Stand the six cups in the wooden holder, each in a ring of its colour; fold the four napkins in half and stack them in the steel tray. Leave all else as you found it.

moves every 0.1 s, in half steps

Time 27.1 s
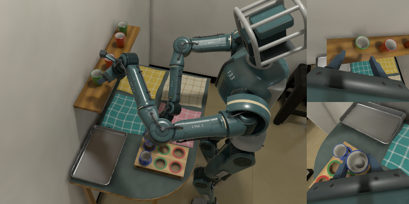C552 R501803426445577468450500586055e543720506 L453726463447577535555500583073e513706379

L466490534500498500500
R500498500 L479492522500498500500
L490494510
hold
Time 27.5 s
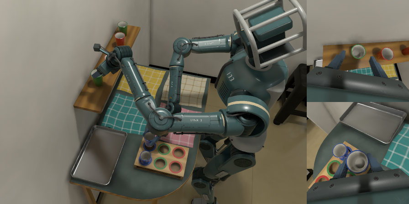C552 R501803426445577468450500586055e542721507 L448724469446577535554500584073e512705387

hold
hold
R500504500 L498504502
R502508500e503518505 L495508503
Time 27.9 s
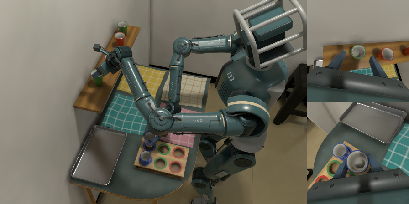C552 R501804426445577468450500586055e543721506 L447724469446577535554500584073e512705387

R502514498 L492514507
R502516498 L492518511
R502518500 L492520511
R500518500 L492522509
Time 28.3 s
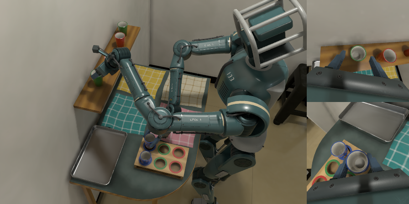C552 R501807426445577468450500586055e543726507 L446728471446577535554500584073e512707389

R500518500 L490522508
R502520498e506526501 L488524508
R502522500e509530508 L488526508
R498520502e508532502 L488528510
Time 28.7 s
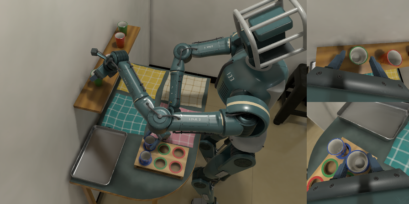C552 R501812426445577468450500586055e544731507 L443733472446577535554500584073e512709391

R498516500 L486528509
R500516500 L488526508
R502512500 L493520505
R502506500 L495512503
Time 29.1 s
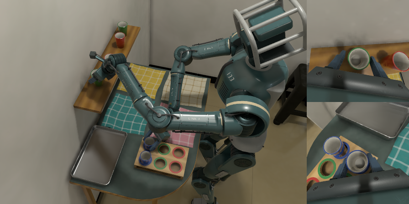C552 R501814426444576467450500586055e546734507 L441739474446577535554500584073e512712394

R502508500 L496506501
hold
hold
R502508500502498500512 L498500500500500500496
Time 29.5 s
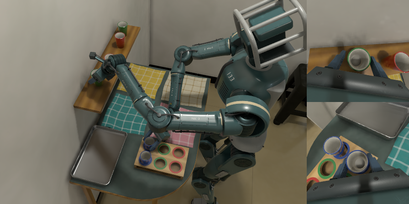C552 R501815426444576467450500586055e546734507 L440739474446577535554500584073e512712394

hold
R502506500500500498500 L500500500500500500496
L500498500500500500496
L500498500500500500496
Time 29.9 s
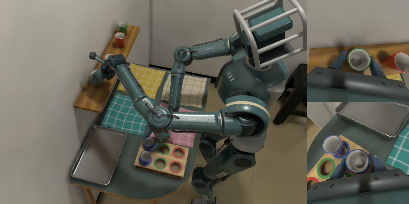C552 R501815426445577467449500586067e546735507 L440739474446577535554500584065e512712394

R500500500 L500500500500500500496
L500500500500500500496
L500500500500500500496
L500500500500500500496
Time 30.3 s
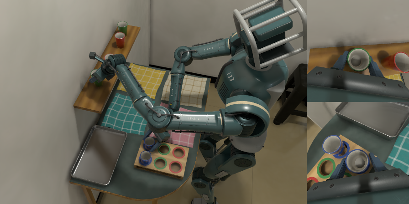C552 R501815426445577467449500586067e546735507 L440739474446577535554500584057e512712394

L500500500500500500496
L500500498500500500496
hold
hold
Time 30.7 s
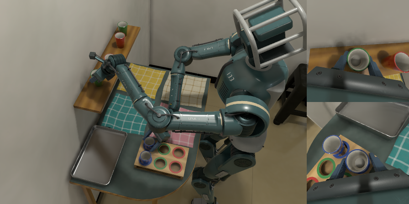C552 R501815426445577467449500586067e546735507 L440739474446577535554500584054e512712394

hold
R502492500 L500496500
R506484501 L502490500
R509472504 L504482499
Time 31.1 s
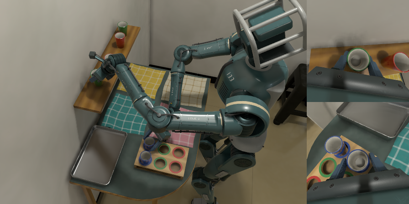C552 R502813426445577467449500586067e545734507 L441738474446577535554500584054e512711394

R511464504500500500503 L507478497
R513456505e493466515 L507480495
R513454507e492460517 L509486496
R511456508 L514494493
